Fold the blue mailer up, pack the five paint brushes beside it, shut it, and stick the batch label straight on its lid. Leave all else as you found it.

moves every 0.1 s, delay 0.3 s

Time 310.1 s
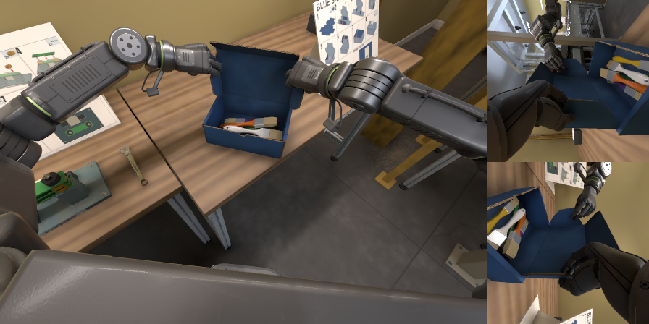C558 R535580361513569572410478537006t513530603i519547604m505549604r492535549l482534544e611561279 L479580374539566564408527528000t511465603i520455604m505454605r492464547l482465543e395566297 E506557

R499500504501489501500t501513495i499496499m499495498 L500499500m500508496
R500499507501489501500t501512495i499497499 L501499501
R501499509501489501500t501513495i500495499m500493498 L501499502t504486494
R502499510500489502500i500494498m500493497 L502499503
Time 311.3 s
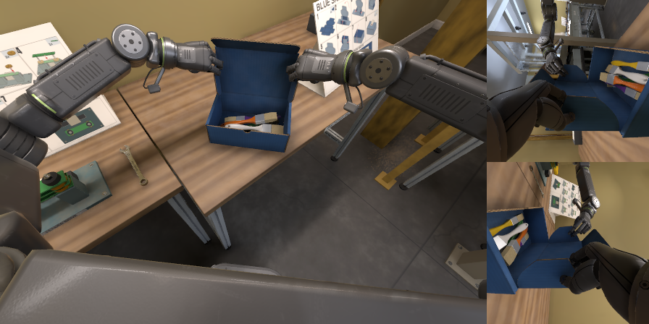C558 R534580369482567572403474500000t513534602i519544603m505546604r492536547l482535543e611555281 L480580376539567563408527529000t512464602i521453604m505454605r492464547l482465543e397566299 E506557

hold
R498500498500499500500
hold
hold
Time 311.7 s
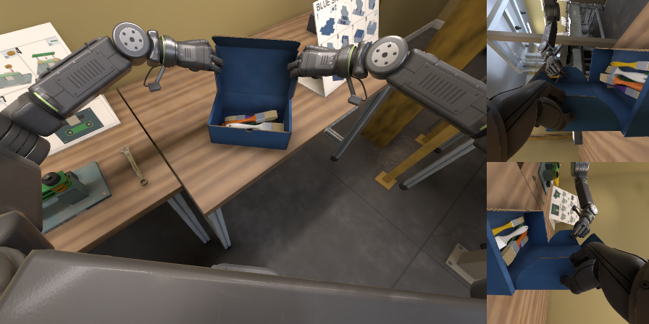C558 R535580372475567570404473491000t513534602i519544604m505546604r492536547l482535543e608559283 L480580377539567563408527529000t512464602i520453604m505454605r492464547l482465543e398566299 E506557

hold
R497501497501502500500t502520491i498489495m499492496 L500501497501501500500t505482491i497511495m499511494
R495502495501505499500t502521490i498488494 L500502495501503500500t505480490i497512495m499511493
R494502493501507499500i498487494m499491496 L499503494502504500500i497513494m500512493
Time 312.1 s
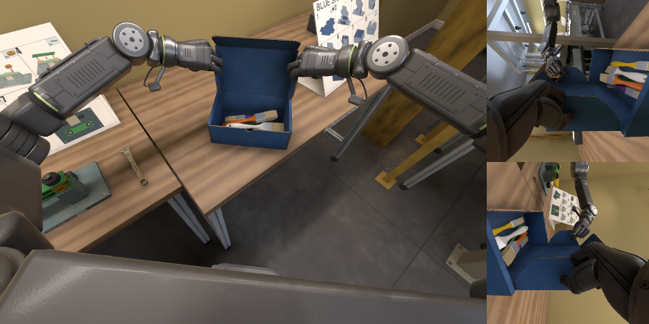C558 R535580372474567570404473490000t513534602i519544604m505546604r492536547l482535543e608559283 L480580377539567563408527529000t512464602i520453604m505454605r492464547l482465543e398566299 E506557

R494502493501507499500t502521490m500491495 L499503494502504500500t506479489m501511494
R494503493501507500500 L499503494501504500500
R494503493501507500500 L499503493501504500500i498513494m497513492
R494503493501507500500 L499503493501504499500
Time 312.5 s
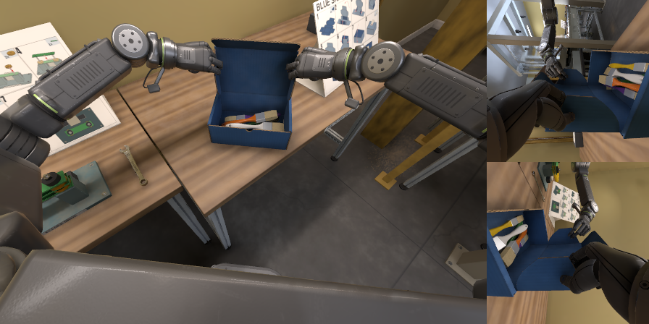C558 R534580370480566572404474497000t513534603i521544604m504545604r492536547l482535543e610556282 L480580376542565563409526533000t513464602i518454604m507454604r492464547l482465543e397567298 E506557

R494503493501507500500e500484501 L499502494501504499500i499514494m498512494
R494502494e499487502 Li500515493m501509495
Rm500493496 L500501497m503508496
Li498513494m504507496
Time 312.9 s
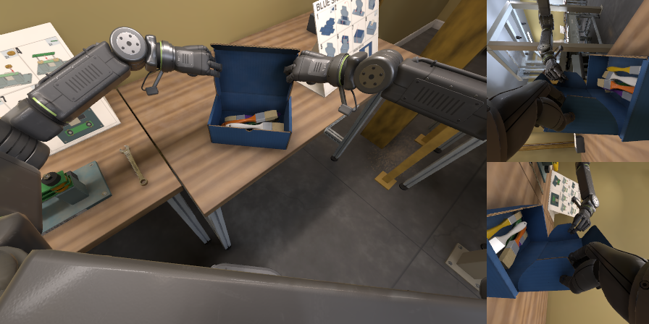C558 R533581369486565575404474505000t513534603i522543604m505545603r492536547l482535543e611552281 L479581373545564562411526537000t512464602i517454604m502455604r492464547l482465543e397568297 E506557

Ri494487493m500493497 Lm501509495
Lt504479489m499510494
hold
Le500493502
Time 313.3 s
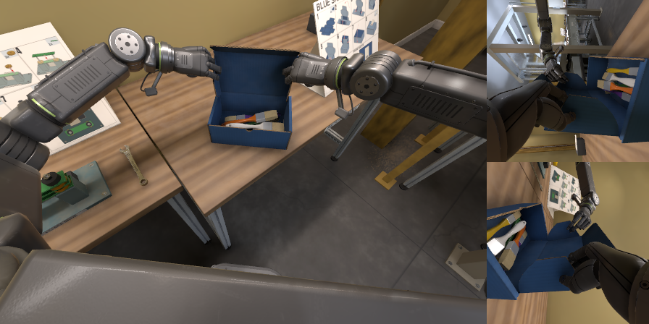C558 R532581368487564576404473507000t513534603i522543604m506545603r492536547l482535543e611549281 L479581373545564562411526538000t514464602i522454604m506455604r492464547l482465543e396568297 E506557

Le497484502
Rt502522489i494486492m498494497 Lm501509495e496477503
Le497474504
Le497475502
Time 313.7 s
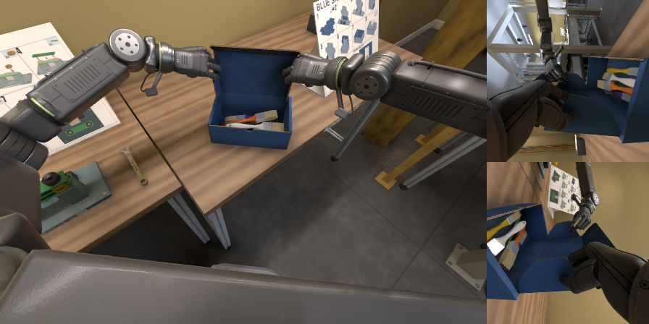C558 R532581368487564576404473507000t513534603i522543604m506545604r492536547l482535543e611550281 L479582373545564562411526538000t513464602i522454604m504455604r492464547l482465543e396566297 E506557

Le498475502
hold
hold
hold
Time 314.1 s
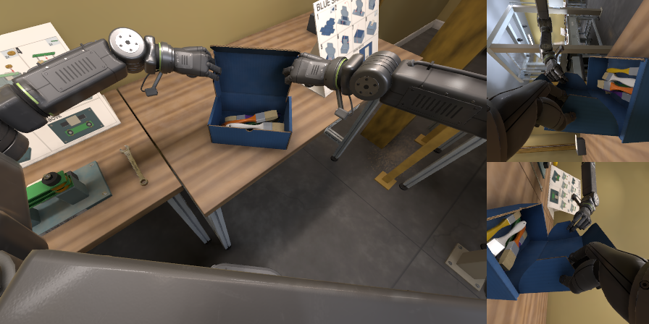C558 R532582368487564576404473507000t513534603i521544604m504545604r492536547l482535543e611550281 L479582373545564562411526538000t514464602i522454604m506455604r492464547l482465543e394557298 E506557

Ri495484491
hold
Li495514493m498510494
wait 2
R499502495501493500500t503520490i497485491m500495497e501512498 L500504494501507498500t504480490i495513494m499509495
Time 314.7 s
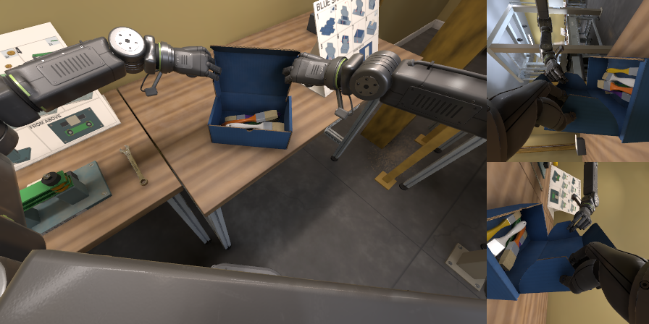C558 R532581368487564575404474506000t513534603i519544604m504545604r492536547l482535543e611549281 L479581373545564562411526538000t514464602i522454604m506455604r492464547l482465543e394555298 E506557

R500504493502486501500t503518492i498486492m500496498 L499507490501514496500t504482491i495512494m499508496
R500505490502479503500t502517493 L498511486501519495500t504483492m499507496e508527503
R500506489502476504500t502516494i497486493m501497499 L499514485501522494500t504483493i495511495m498506497e513533506
R500507489503474505500t502515494i500487493m501498499 L499518484501521494500t504483493e514537504
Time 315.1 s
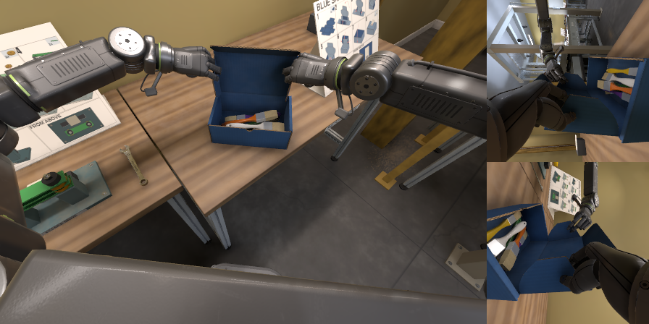C558 R532582368486564575404474505000t513534603i519544604m504545604r492536547l482535543e611550281 L479582373547564561412527539000t514465602i522454604m506455604r492464547l482465543e394556298 E506557

R500507490503473505500m500499500 L499521484501518494500t506483493m499505498e512532501
R499509489503474505500t500517493m500501500 L501525483501512496500m500504498e508530497
R498511488502476505500t501519492i494489494m499496497 L502528484501507498500t508483493i497511495m500503498
R496516486502481504500t501520493 L501533484501505499500t506491497i498506498m500501499
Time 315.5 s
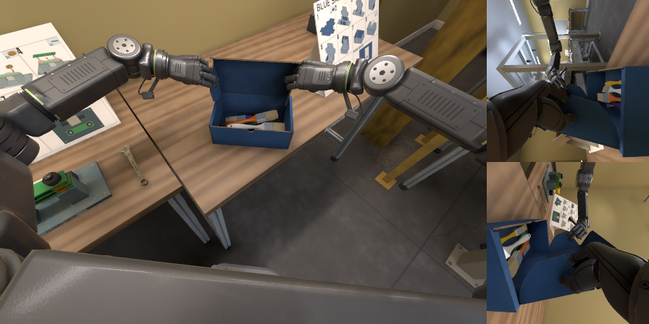C558 R532584365466562571406471481000t514532604i521544604m505544603r492536547l482535543e611564279 L478585368563559551425530558000t511466603i521454604m505456604r492464547l482465543e396565298 E506557

R495519484503488503500t502519493i495489495 L501531488t502499500i500502500m499500500
R496524483t501510497i499494498m500499500 L501524492t502499500m500499500
R497527484t501501500i502499500m500501501 L501514495499502500500t502500500i500502499m500498500
R497522487t501500500i501500500m501502501 L500507498i500501499m500497500
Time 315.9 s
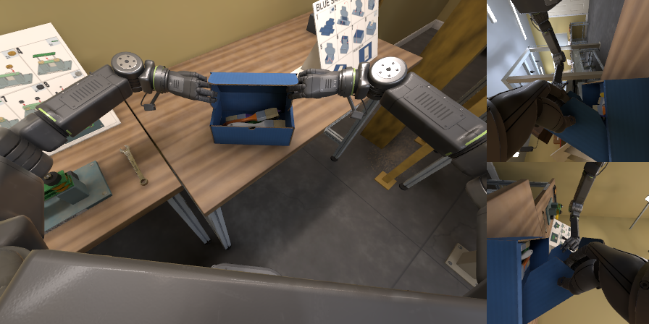C558 R532588361444557561417468454003t513528604i519545604m505542602r492536547l482535543e607573280 L477594362569555546431531565004t508469603i521450605m505455604r492464547l482465543e396574295 E506557

R498514491t501500499i501501499m500503500 L499503499t503500499i500499499m500496500
R500507495t502500499i501501499m500503500 L498500499t502500499i500497499
R501503497t502499499i501503499m500504500e500498501 L498500499m500498500
R502501498 L498500499i500499500
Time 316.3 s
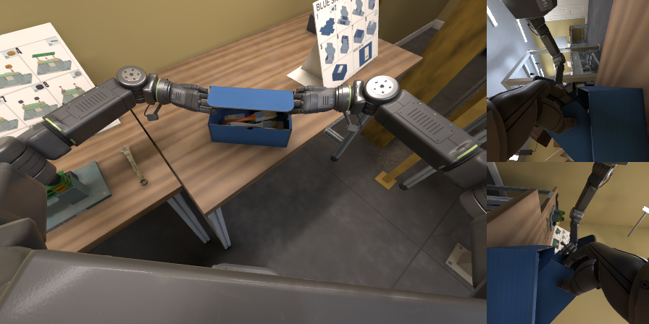C558 R531595356442555560419468452006t512526605i522546604m505543603r492536547l482535543e608577277 L477598361570555545432532566008t509473604i521450605m505454604r492464547l482465543e396575294 E506557

R502500498t501499500
R502500498 Li500501500
Li500501500
hold
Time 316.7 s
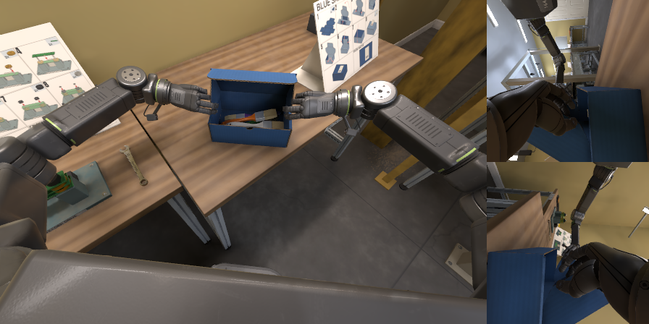C558 R531597355442555560419468451011t514524604i523548603m505547603r492536547l482535543e608577276 L477599360570555545433532567011t511473603i521448604m505451604r492464547l482465543e396575293 E506557

hold
R500500491t500497500i500506501m500506501r500500501l500500501 L498500491t501504500i500496500m500493500r500501502l500501502
R502499482t500496500i499507502m500508502r500497503l501498503 L495500483t501507501i499495501m500493501r500501503
R509497472t499497500i499507502m500508502r500498505l500498504 L487498475t501506501i499495501m500493501r500503505l500502505
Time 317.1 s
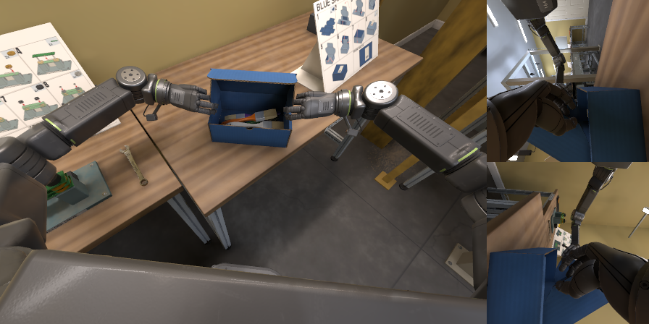C558 R532597355442556559419468451013t514523604i523549603m505548603r492536547l482535543e609577276 L477599360570556545433532567011t511473603i521449604m505451604r492464547l482465543e396575293 E506557

R517494467500501500500t499500500i497504501r500499503l500499503 L479494471500499500500t501503501r500501505l500500503
R523494468498506498500r500500502 L474490472498495501500l500500502
R525496473495512496500i498501500m500501500r500500502l501500501 L473486476496490503500i500499500r500499503l501500501
R524499481492520492500l501500501 L478483482493481505500r500500502l500500501e472471469
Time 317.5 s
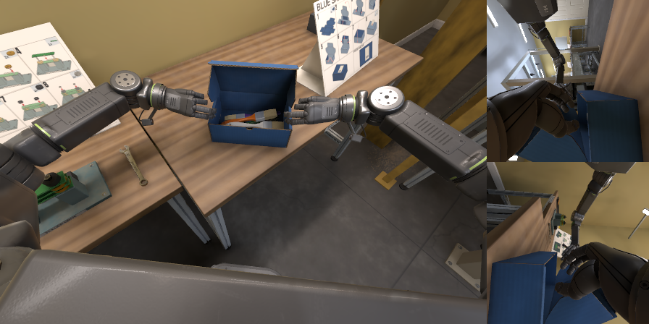C558 R535597347442556560419468451024t513520604i522556605m505557605r492534551l482533547e614576269 L473598353570556545432532566023t512479604i520444605m505443605r492467552l482467547e390574287 E506557

R522501488490527490500r500500502l500500501 L484482487490473507500r500500502l500500501
R520501494489531489500r500500502l500500501 L488481491488468508500l500500501
R519501499488532490500t500503500i500498500m500497500r500500502l500500502 L490480493487466509500l501501502
R517499509488528492500t500505500i500496500m500495500e504473503 L492479495487465509500
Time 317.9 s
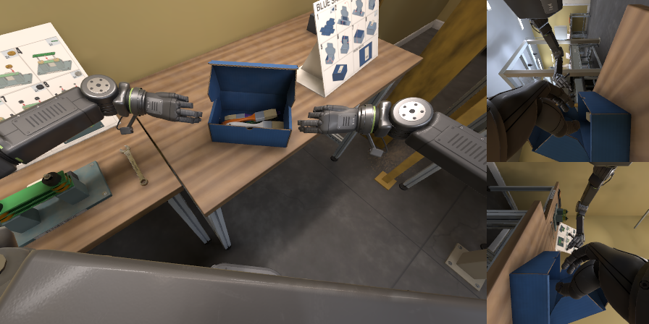C558 R544597340461565565408472472024t513521604i520557605m505557605r492534553l482533548e622568258 L464594348556563553419532549024t513479604i520443605m505443605r492466555l482467548e380565277 E506557

R516498522488522495500i500496500e497482516 L494476496487465507500l500500501
R514497540487514498500t500504500i500495500m500495500 L496470499486466503500l500500501
R511497556487507502500t499504500i500495500m500495500 L498464503484468499500
R506496566487502504500t499504500i500495500m500495500 L502454507481470492500
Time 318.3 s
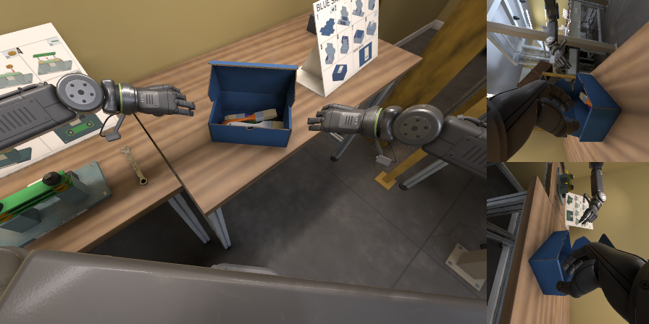C557 R550597342488576564402480505018t513524604i520555605m505554605r492534555l482533549e624560257 L461589346528575559404526512024t513479604i520443605m505442605r492466555l482468550e376557271 E506557

R500497571488499505500t500504500i500495500m500495500 L508446511480473486500t500503500i500497500m500497500
R491501570489499505500t500504500i500495500m500495500 L517445514480475482500t500509500i500491500m500491500
R482506567492499504500t500504500i500495500m500495500e443508562 L527451515482477482500t500514500i500486500m500486500
R473512561494500503500t500504500i500495500m500495500e437506557 L541464516487479485500t500517500i500483500m500483500
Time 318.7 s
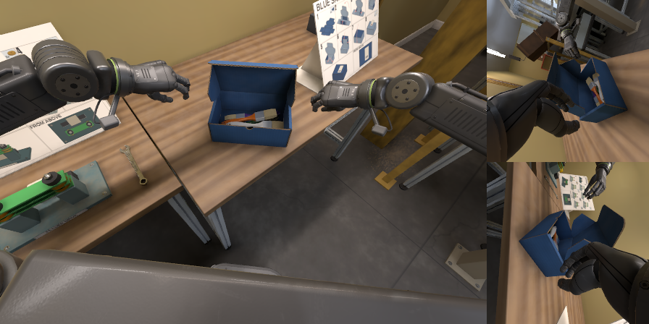C558 R554597364491586551403480516006t512529604i520548605m505548605r492534555l482533550e615560275 L460573348510588547410528467025t513479604i520442605m505442605r492466555l482467550e377552274 E506557

R467515552496500502500t500504500m500497500 L553476517493481489500t500518500i500483500m500482500e537493552
R461519534t500505500 L563485518497482491500t500514500i500487500
R457521516t501508497i498495498m500496498 L568490519498483492500t500508500
R454524504t502520491i496489496m499490494r500500498l500500498 L571493518499483492500
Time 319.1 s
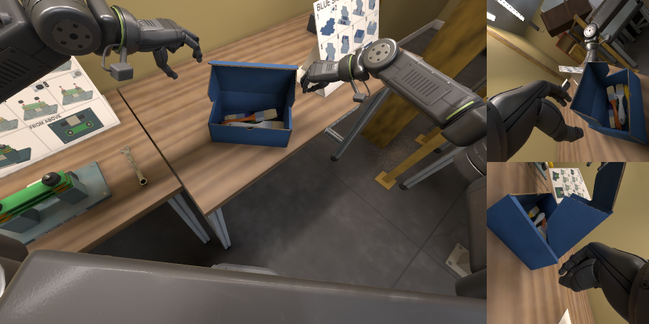C558 R546601386487590542404478517000t513533605i521543606m505542606r492534555l482533550e595563294 L473560353516592534428535440061t512497605i520423606m505423605r492466555l482467550e386550289 E506557

R456523499t502521490l501500498 L571495517499483492500
R469516498t502514494i498493497m499493496r500500497 L571496517499483493500
R483508498t501504499i501496499m500498499l501501498 L566497516499484493500e568491532
Rt500501499i501497499m500498500r500500498l500500498 L547498511500489495500e547490519
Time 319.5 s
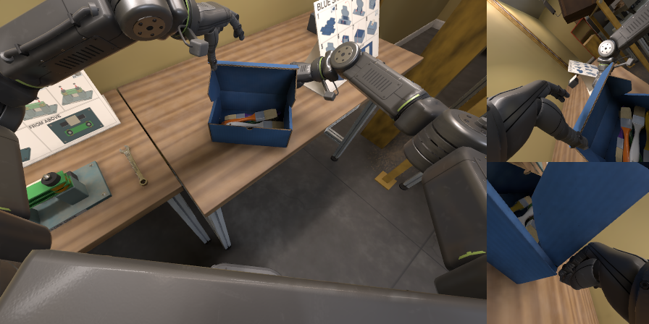C558 R531608390487590542404478518000t512537603i518542605m505540605r492534554l482533548e583567300 L496557360517592535445539426076t512505605i520416606m505417605r492466555l482467550e406548307 E506557

Rt500501499i501497499r500500498l500500498 L525499504501494497500
Rm499498499r500501498l500500498
Rl500501499
hold
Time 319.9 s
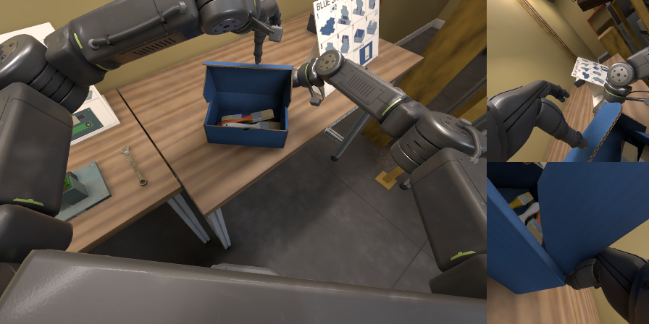C558 R527610390486590542404477518000t513535604i520542605m505541605r492533551l482533546e580568300 L513555365518591536460541418076t512505605i520416606m505417605r492466555l482467550e423545315 E506557

Rl500500501
hold
R500499498
Ri499498499 Li499499500m500499500r500500501
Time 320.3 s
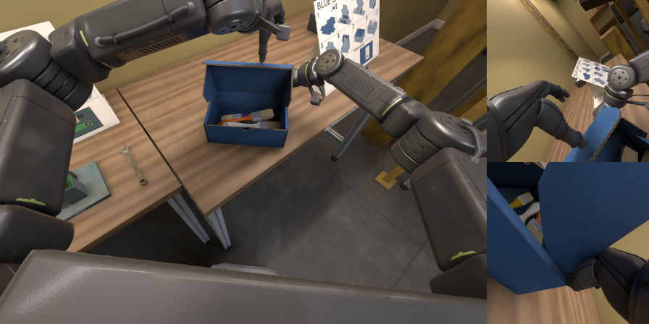C558 R527610390486590542404477518000t513535604i521541605m504540605r492534550l482534545e581568300 L514555365518591537460541418076t512505605i520416606m505417605r492466555l482467550e424545316 E506557

Rr500500501 Lt500502499i499498499m500498500r500502510l501501503
Lt500504499i498496499m499496500r499493532l501500521
Lt500505499i498496499m498495500r497467545l498480538
Lr498445535l493451534
Rt500504499 Lm499497500r499456517l493449517
Lr500476501l496467500
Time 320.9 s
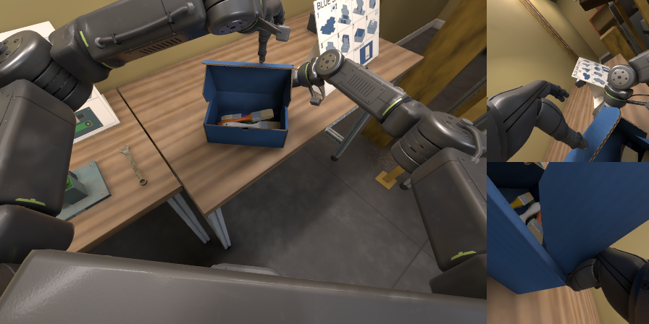C558 R527610390486590542404477518000t513535604i521541605m504540605r492534551l482534546e581568300 L514555365518591537460541418081t512508604i519413605m505414605r491466577l484470563e424545316 E506557

Lr500489498l500488496
R499499498i499498499 L499500500t500498501i500503501m500503500r500498498
R497499495m501498499 L496506503500499500500t500496501i500505501m500505500r500501499
R494499492500499500500e501496500 L492512506500498500500t500496501
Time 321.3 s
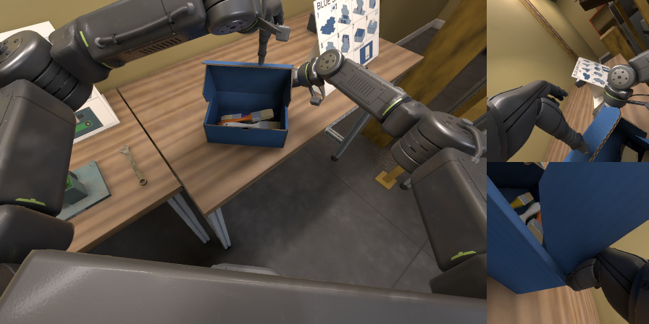C558 R527610390486590542404477518000t513535604i521541605m504541605r492534551l482534546e581568300 L514555365518591537460541418081t512510603i518411604m503410605r489416603l476418589e424545316 E506557

R492499490e503495499 L492516499t500496501i500501500m501500500
R492499490e502498500 L494517490t500485503i500506502m500503500
R493499492500499500500 L497519483t501473503i500513503m500506501
L498519482t502467500i499518502m500510500
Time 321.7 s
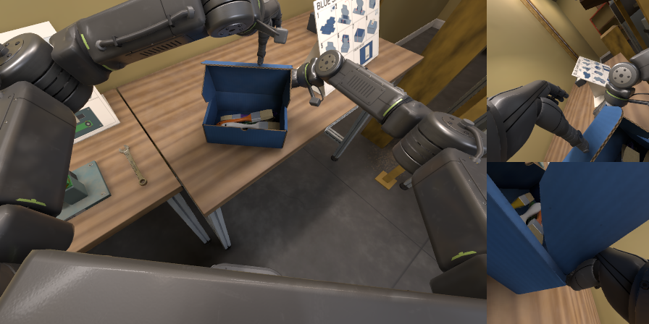C558 R526610389486590542404477517000t513535604i520541605m505541605r492534551l482534546e582567300 L512558366518591537461541418079t512507604i518416605m503415605r489416602l477416588e423547315 E506557

Rt500503499 L498520481t502478499i499512501m500506500
L498520482501500500500t501491498i500505499m500503500e495505498
Rm499498500 L498521483t500519498i501499498m500508500r500514501l500511504e494501497
L499522484501500500500t500532497i501493497m500503499r500509500l500507503e495502498
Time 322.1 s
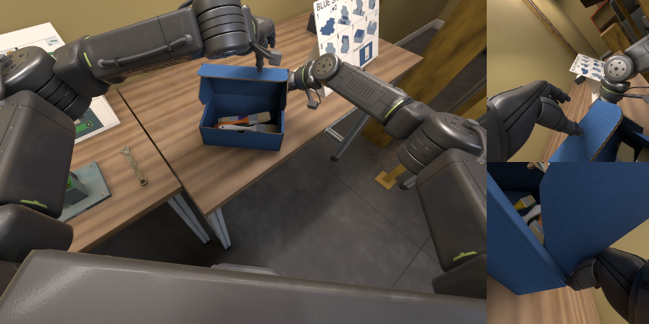C558 R524611387486590542404477516000t513535604i520541605m506541605r492534551l482534546e583567300 L511564362518591537461541417047t512483607i517427608m503420606r489416602l477416588e421550315 E506557

L499522487501500499500t500542496i500487498m500495499r500501500l500501500
L499525491502500499500t500538494i500485499m500489500r500491499l500494497
Rm500499499 L499525496502500499500t501527494
L499528499502500499500t500504500m500495501l500496498
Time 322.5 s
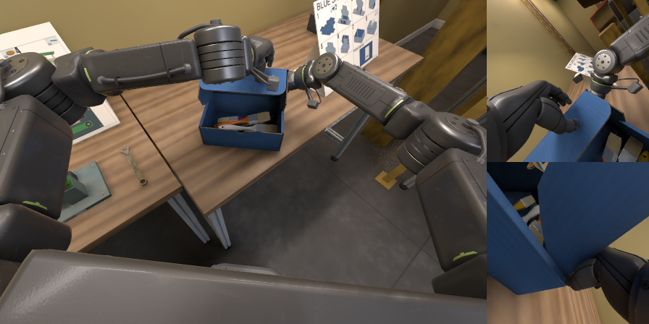C558 R524611387485590541404477516000t513535604i520541605m505540606r492534551l482534546e583568300 L511572356518590539462543418049t513489604i518429606m504427605r489426603l477424591e418552314 E506557

Rt501509496i498495498m500496497 L500525502t499490504m500500502r500498500
Rt503522489i496489495m499490493 Lt499486505m500505502
Rt505532481i494483492m498484489r500501498l500500499 L502517505i500507502m501509503
Rt505532481l500501498 Lt500495501i500509503m501512503r500505502
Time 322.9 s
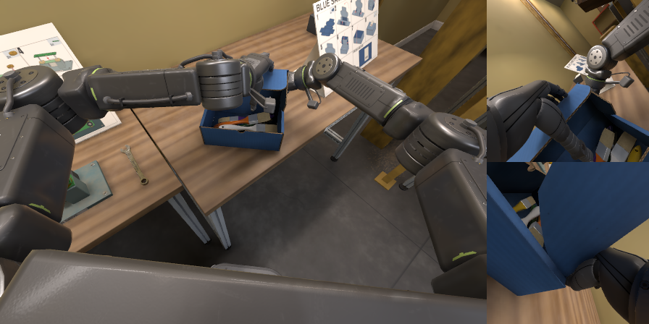C557 R524610388485590541404477516000t513535604i520541605m505540605r492534551l482534546e583568301 L511577355520588544463548421081t513520599i517412604m503411604r489415601l477417588e417556314 E506557

Li500510503m501514503r500506502
Rt505529482i495485492r499500498l500501498 Li501510503m501514503r500506502
Rr499501498 L502514505i501509502m501514503
Li501508502m501514503
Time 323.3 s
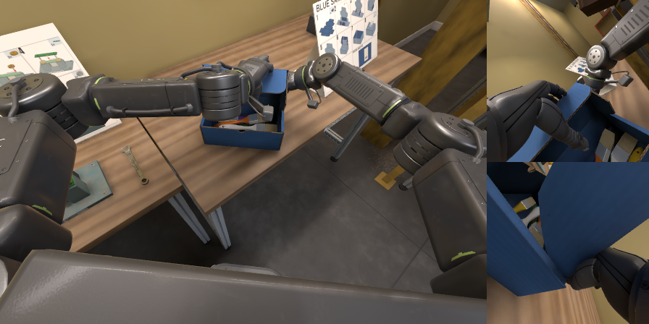C557 R524610388485590541404477516000t513540602i519538604m505539604r492535549l482534545e582568302 L511578355521586547464551422081t513506604i517412604m503409603r489414601l477416588e417558314 E506557

Rm498485490r500501499 Lm501513503
hold
Lm500511502r500499500
Li499502500r500498499
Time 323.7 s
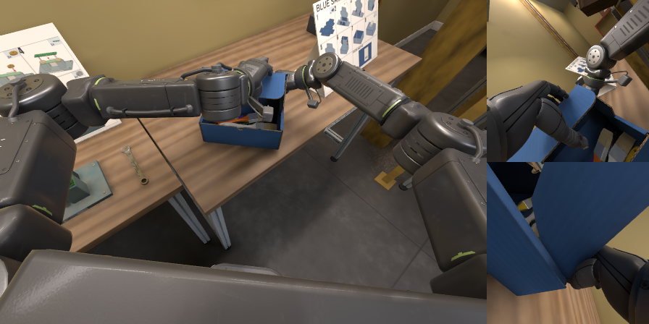C557 R525610388485590541404477516000t512540602i519538604m505539604r491536548l482535543e582568302 L511578355521586547464551422076t513505604i518418606m504415605r489419603l477416588e417558314 E506557

L501512506i499501500m499504502
Rt504521489i497491495m499490494 L500504502496501502500i499503501m499504502r500498499
Rt505528482i495485492m498485490 L498496496497502501500t498493502m500505501r500499500
L496492494498503501500t498492502
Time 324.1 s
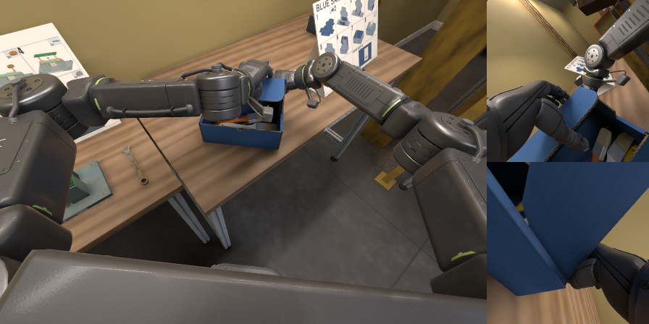C557 R524610388485590541404477516000t512540602i519538604m505539604r491536547l482535543e582568302 L511580355521587545463549421078t514510603i518417606m504421606r489418603l477416588e417559314 E506557

Rt503520489i496491495m499491494 L496491493498503501500t497491502i500507501m500505499
Rt502510496i498496498m500496497r500499501 L496494490t498491502i500504501m500499499r500502500l500501501
Rt501504499i499500500m500499499l501499501 L497501487498502501500t499489502m500498499r500503500l500502502
Rt500506498i498499499m499497498r500499502l501499502 L497508485498501501500t500488502i500505501
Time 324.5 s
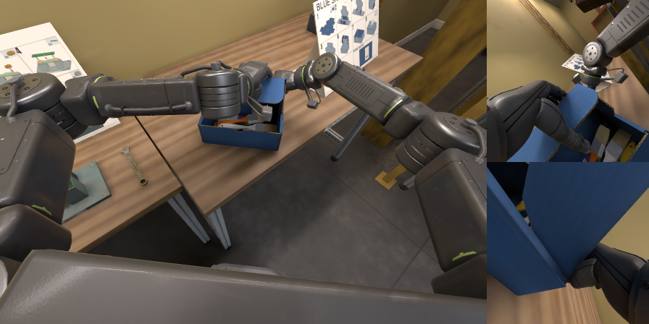C558 R524611387485590541404477516000t513541602i519538604m505539604r491536547l482535543e583567300 L510579353520589542461546420080t514509603i517415605m503418607r489416602l477416588e415557312 E506557

Rt502518491i496491496m498491495 L498512484497501502500t500494501i500504501e499502499
Rt503520489i496488495m499489494 L498514483496500502500m501502500r500502500l500501501e501500500
Rt504526484i495486493m498486491r500501499l500501499 L498515483495500503500t499500500i501503501m501500500e500502500
Rt503519490i498489495m498490494 L499511488t500501500
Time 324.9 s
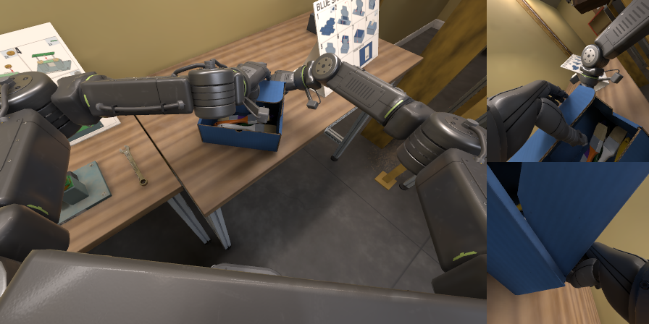C558 R524611387486590542404477516000t513541603i520540605m505540604r492535549l482534544e583567300 L509580349520589540459545420071t514499605i517415605m503416606r489419602l477419589e414557311 E506557

Rt503515492i499492496m499492495r500501498l500500498 L500506493
Rt500506496i500497499m499497498r500501498l500500498 Lm500502500
Rt499500499i501500500m498499500 Lt500498500i500505501m500503500
Rt499497500i502501501m498501501 Lt500497500m500504500
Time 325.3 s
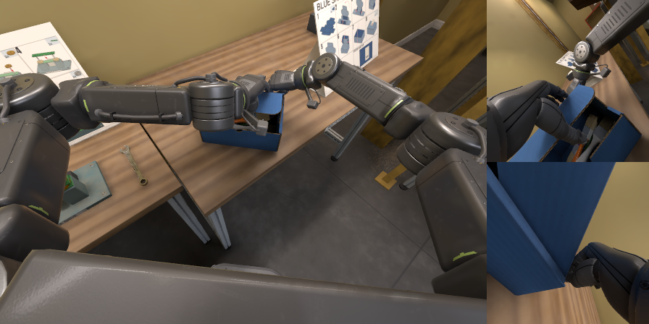C558 R524610387486590542404477516000t513541603i520539605m505540604r492536549l482535544e583567300 L508584344518591536458540418073t513500605i517414605m503415606r489420602l477419590e414558311 E506557

Rt498498499i501501500r500499501l500500501 Li500505501
Rr500499502l500500502 L501501499t500499500i500503501m500501500
Rt498498500r500499503l501499503 L500506495497500501500t499500500m500499500e501495501
Ri501501501r500499502 L499511490495500502500t499501500i501502500e501491501
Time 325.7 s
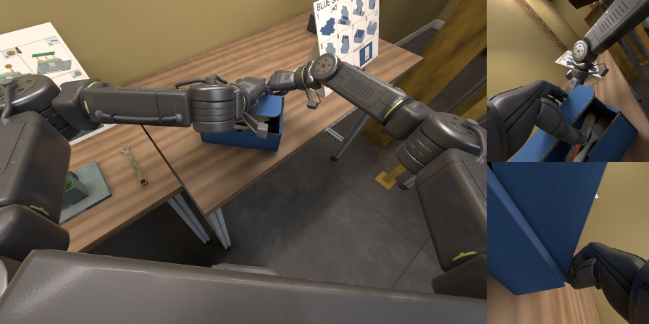C558 R524611387486590542404477516000t512540602i521540605m504540605r492537547l482535542e583567300 L508584344518592536458540418072t514500605i517415605m503416606r489420602l477419590e414558311 E506557

Rm499502501r500499502 L499516487493500503500t499501500e501487502
Rl500500501 L499518486493500504500i501502500e504484503
L499519486493500504500t500501500r500499500e503485503
L499518487493500504500e504485503
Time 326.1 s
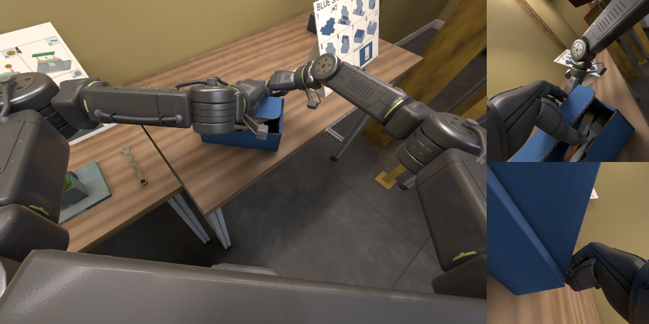C558 R524611387486590542404477516000t512539602i522541605m504540605r492535550l482534545e583567300 L508587342517593533458537417074t513501605i517415605m503415606r489420602l477419589e414556312 E506557

L500513490494501503500r500501500e503489502
Le503492502
Ri499500500 L500502497i500502501
hold
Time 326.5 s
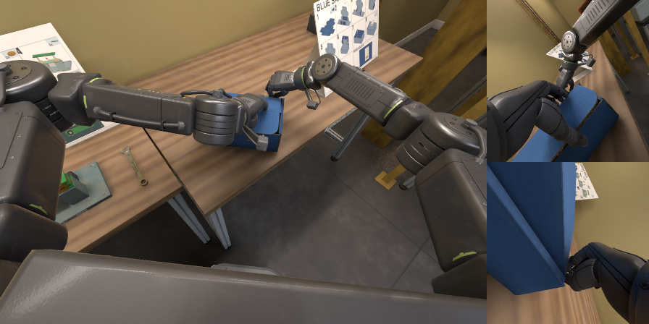C558 R524611387486590541404477516000t512539602i522542605m503540605r492535551l482534546e583568300 L507594337513596526457529415076t513503605i517414605m503414605r489419602l477419589e416551313 E506557

hold
Ri500499500 Lt500498500m500502500
Lt500497500i500503500m500503500
R498499497500503500500 Lt500499500i500501500m500501500
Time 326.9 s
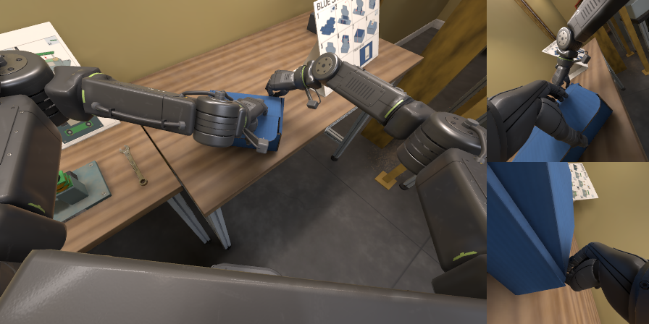C558 R524610387486590541404477516000t512539602i521542605m503540605r492535551l482534546e583567300 L507593336512596524456527414076t513503605i517414605m503414605r489421602l477419589e416549313 E506557

R495499493500507499500i499499500 L501500497500501500500t500501500i500499500m500499500
R493499491500508500500 L502499496500502500500t500502500m500498500r500499500l500499500
L502499495500503500500t500502500i500498500m500498500r500498500l500498499
L499495496500503500500t500503500i500498499m500498500r500497500l500498499
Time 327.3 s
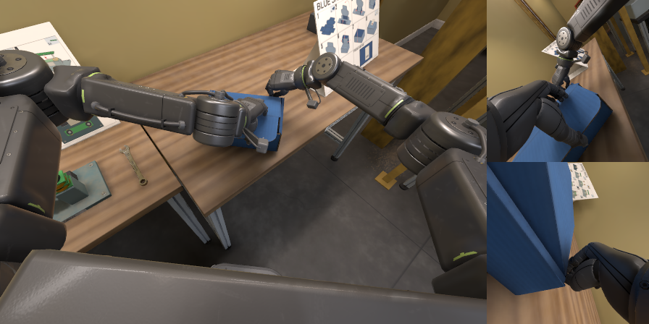C558 R524610387487590542404477518000t512539602i522541605m503540605r492535551l482534546e584566299 L507593336512596524456527414076t513503604i517415605m503414605r489421602l477419589e416549313 E506557

L494487496501502500500t500503500i500497499m500498500r500496500l500497499
R500499498 L489480497t500503499i500498499r500496500
L485474497502501499500
L486469499503500498500t499497501i501501501m501501500r500498500l500498499
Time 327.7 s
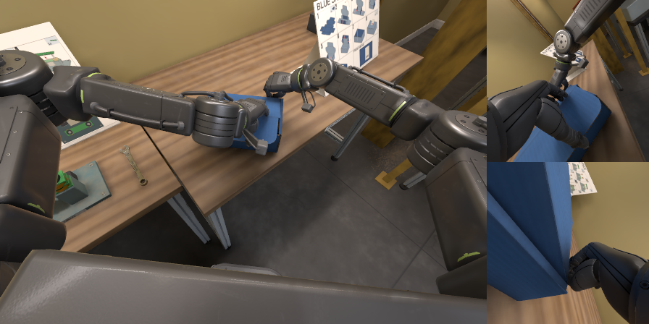C558 R522610385489590542406477524000t512539602i521541605m503540605r492535551l482534546e586565299 L507593335513596523453527416081t513506604i517412605m503412605r489418602l477419589e414548312 E506557

L490463501504500498500t499499501i501502501m501504500
L496458505504500498500r500499500e493479494
L501454509505500497500e496475495
Rt499498500 L504455513505500497500t500499500i500502500r500501500l500501501e500478497
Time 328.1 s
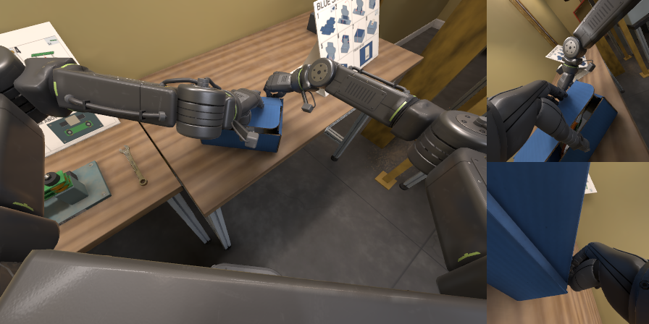C558 R522610385489590542406477524000t512539602i521541605m503540605r492535551l482534546e586565299 L503583335515595526453530417081t513507604i517413605m503411605r489415602l477415588e409544309 E506557

L505462519505500497500t500492502i500503501m500502500
L506472525504500498500t500499500i500500499
L507483531503500498500t500495501i500502500
Rt499499500 L508489535503500499500t500488501i500507501m500503500
